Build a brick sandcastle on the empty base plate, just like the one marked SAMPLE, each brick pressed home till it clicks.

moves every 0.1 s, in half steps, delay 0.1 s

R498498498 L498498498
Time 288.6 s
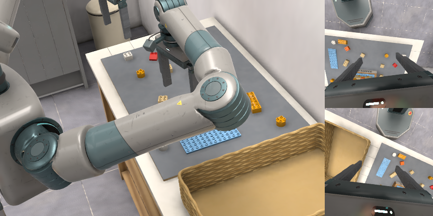C537 R484724555500600500444500583128e508672475 L431728664500600500443500583128e348673681

B500501497
B498503489
B496507478
B495510468
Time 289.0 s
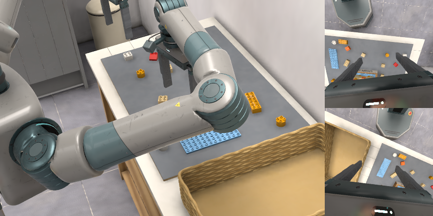C537 R484724552500600500446500584128e505672471 L434728662500600500446500584128e352673682

B494513458
B492516448
B491519439
B490521433
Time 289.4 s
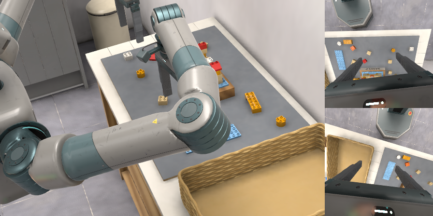C537 R481724537500600500459500591128e490672454 L448728654500600500459500591128e370673685

B490523427
B489524422
B489525419
B488526419
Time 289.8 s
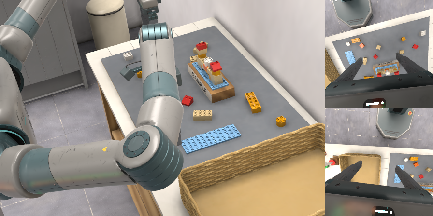C537 R473724515500600500481500598128e463672432 L466728636500600500480500598128e397673684

B488526419
B489525420
B490524423
B490522429
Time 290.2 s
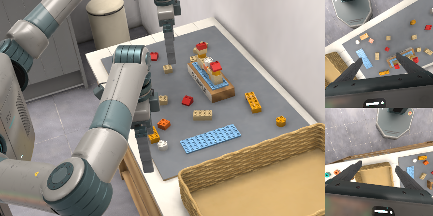C537 R459724496500600500504500600128e430672417 L481728615500600500504500600128e425673677

B490520435
B491518442
B493515450
B494512460
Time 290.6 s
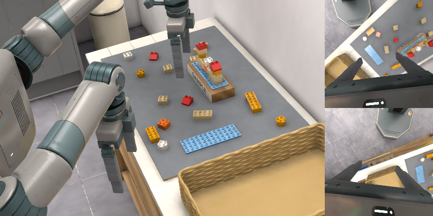C537 R445724483500600500521500598128e403672411 L488728597500600500521500598128e444673668

B496509471
B497506482
B499502492
hold
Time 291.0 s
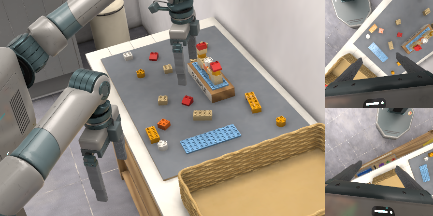C537 R440724479500600500527500596128e394672410 L490728590500600500527500596128e450673664

hold
hold
hold
hold
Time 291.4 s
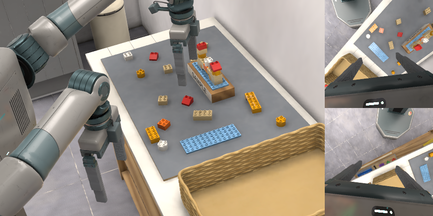C537 R440724479500600500527500596128e394672410 L490728590500600500527500596128e450673664

L495506521499494494500
L493514543498488489500
L490524575495480479500
L486530599494472473500
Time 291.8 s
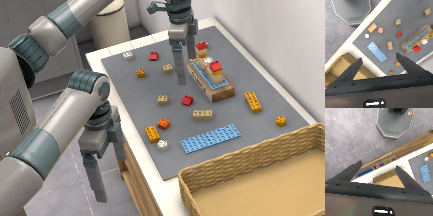C537 R441724479500600500527500596128e394672410 L489730595504600499522500598128e446676670

L483536615495468467500
L485536621496464465500
L484538623498464463500
L484536623500464464500
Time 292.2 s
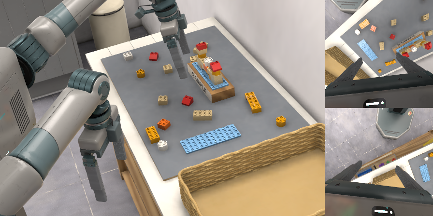C537 R440724479500600500527500596128e394672410 L487736613523597499504500600128e432685688

L484536625502464464500
L484536625504462464500
L484536625506462464500
L482534623508464465500
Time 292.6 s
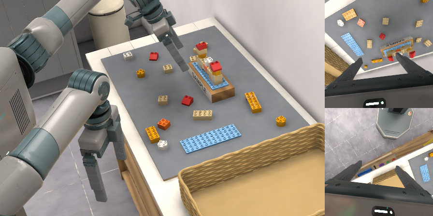C537 R440724479500600500527500596128e394672410 L485742633541591506484500599128e416697701

L482530615507468469500
L484524601508472473500
L485518579507480481500
L489514557
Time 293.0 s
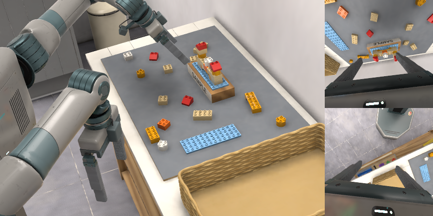C537 R440724479500600500527500596128e394672410 L483747650553583517469500595128e401706708

L493508533503494494500
hold
hold
hold
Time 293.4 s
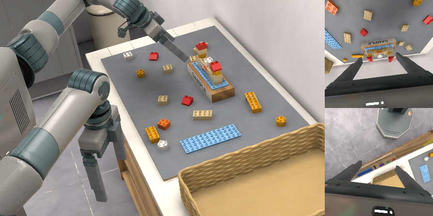C537 R441724479500600500527500596128e394672410 L482748654554582520466500594128e397709709

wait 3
L496494497
hold
hold
L496496497
hold
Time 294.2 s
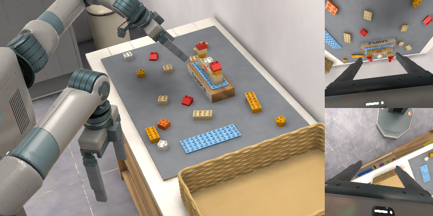C537 R440724479500600500527500596128e394672410 L482748654554582520466500594128e397708709

hold
L492512513497502506460
L487528530496504512460e470522507
L477550553492506523460e452536510
L470566572489508533460
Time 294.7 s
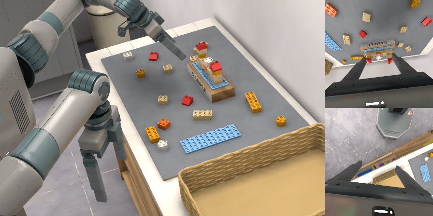C537 R440724479500600500527500596128e394672410 L481752658550585517468500595088e394711710

L464578583486510538462
L459584589487512542500
L459586591487512544500
L459584591489512545500
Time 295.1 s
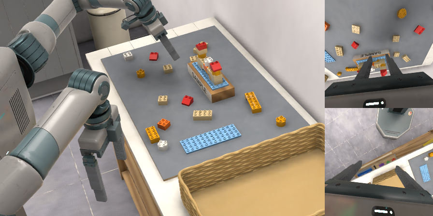C537 R440724479500600500527500596128e394672410 L475764671531595508473500596050e385716712

L459584589489512543500
L460580585491512541500
L466572573492510535500
L470562560495508530500
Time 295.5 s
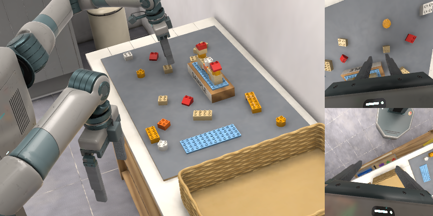C537 R440724479500600500527500596128e394672410 L470778685509600501480501598050e384716712

L479550541497504520500e512498498
L488538524e511504498
L494524513
hold
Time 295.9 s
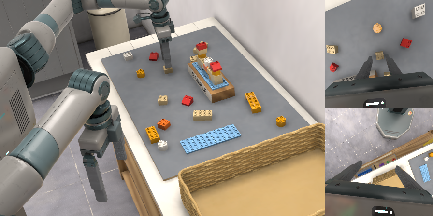C537 R441724479500600500527500596128e394672410 L467785690500600499482501598050e385716712

hold
hold
hold
L498506498
L498514498
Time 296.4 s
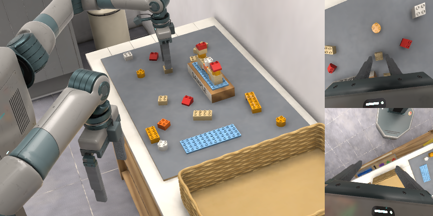C537 R440724479500600500527500596128e394672410 L467786691500600500482500598050e385716712

L498524500
L498528500
L498526500
L498522498
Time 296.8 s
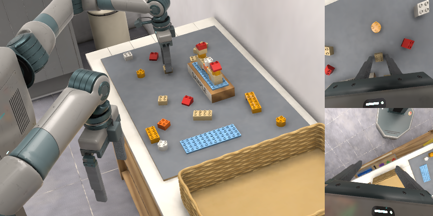C537 R441724479500600500527500596128e394672410 L467790691500600500482500598050e385716712

hold
hold
hold
L498498500500500500460
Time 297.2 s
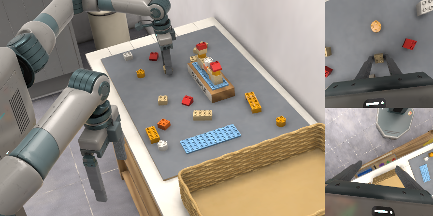C537 R441724479500600500527500596128e394672410 L467792690500600500481500598050e385716712

L498498500500500500460
L498498500500500500461
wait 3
L499480496
L500466486
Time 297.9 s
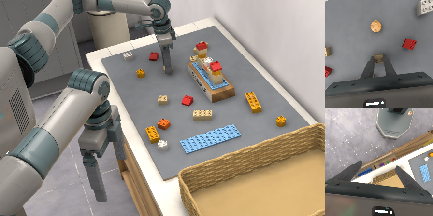C537 R440724479500600500527500596128e394672410 L467792691500600500482500598030e385716712

L505458454
L511460421502498500500
L518468387502496500500
L521476370500494500500
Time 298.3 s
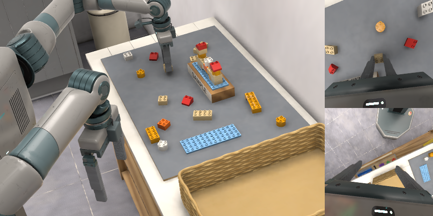C537 R440724479500600500527500596128e394672410 L469787683500600500481500598030e390714711

L521482359
L521486356498494500500
L522488352498494500500
L522488352
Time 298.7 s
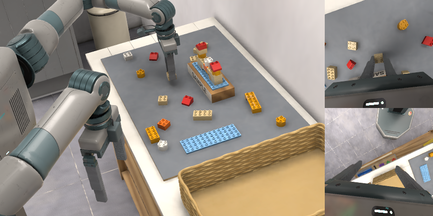C537 R441724479500600500527500596128e394672410 L473784662500600501478499598030e403708707

L522488352498494500500e612458447
L522490352e613454441
L522490352498494500500
L522490352
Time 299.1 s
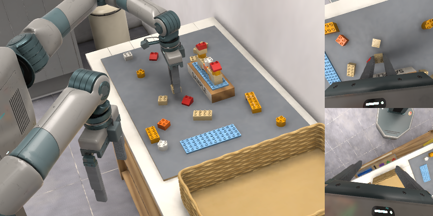C537 R441724479500600500527500596128e394672410 L476783639500600500475500597030e421702698

L522490354500494500500
L522490354e615460403
L522492352498494500500
L522494354498494500500
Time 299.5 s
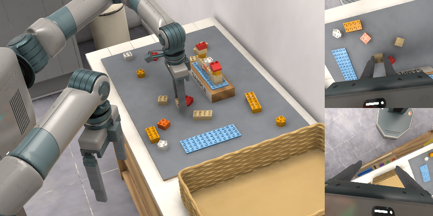C537 R441724479500600500527500596128e394672410 L480782616500600501472499596030e439695684

L521498358
L518502365498496500500
L518506377498496498500e576488395
L515512393
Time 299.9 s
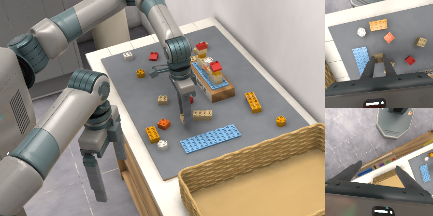C537 R441724479500600500527500596128e394672410 L484782594499600500470499595030e453693668

L512520413498496500500
L509528435
L505530458
L502528478
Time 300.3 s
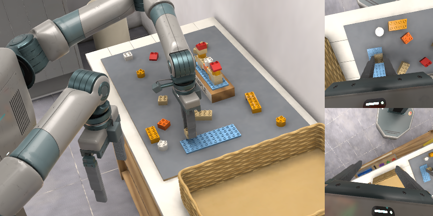C537 R440724479500600500527500596128e394672410 L486785581499600500468500595030e460693657

L499518492500500498500
L498510498
hold
hold
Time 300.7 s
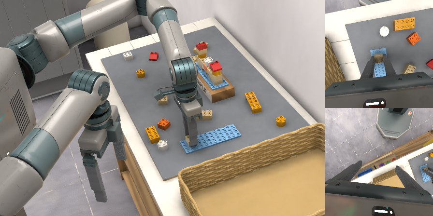C537 R440724479500600500527500596128e394672410 L486788579500600500468500595030e460695656

hold
hold
hold
hold
L500498502
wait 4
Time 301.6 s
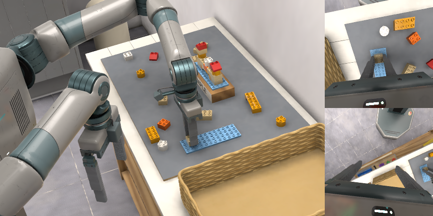C537 R440724479500600500527500596128e394672410 L486789579500600500468500595030e460695656

L496500499
hold
L496502499
L496502499
L498504502
L498506502
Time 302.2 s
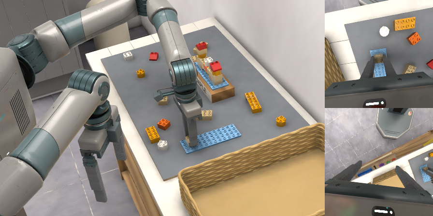C537 R440724479500600500527500596128e394672410 L486789579500600500468500595030e461695656

L498508502
L498512500
L498518500
L498524500
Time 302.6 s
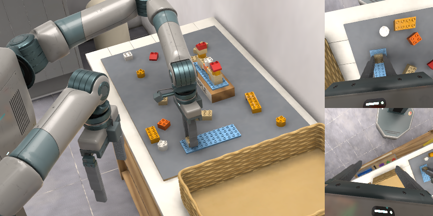C537 R440724479500600500527500596128e394672410 L486790579500600500468500595030e461696656

L498524500
hold
hold
hold
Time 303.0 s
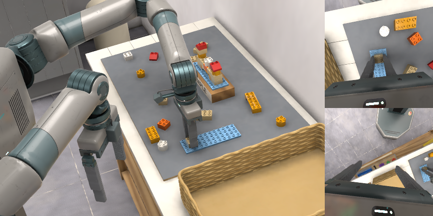C537 R440724479500600500527500596128e394672410 L486791579500600500468500595030e461696656

L498512500
L498504500
L498498500
L498494500
L498492500
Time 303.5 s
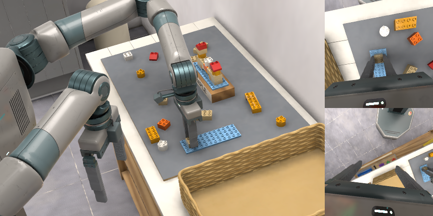C537 R441724479500600500527500596128e394672410 L486791579500600500468500595030e461696656

hold
hold
hold
hold
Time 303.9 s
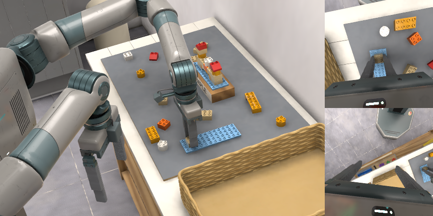C537 R440724479500600500527500596128e394672410 L486790579500600500468500595030e461696656

hold
L498502500
L498504500500500500520e503498494
hold
L498502500
hold
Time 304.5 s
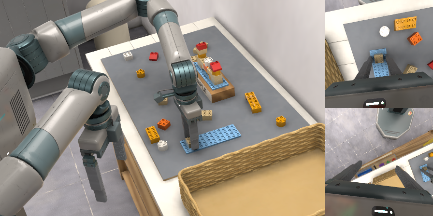C537 R440724479500600500527500596128e394672410 L486791579500600500468500595050e461695656

hold
hold
L500478502
L503456505500496500500
L523440520500480500500
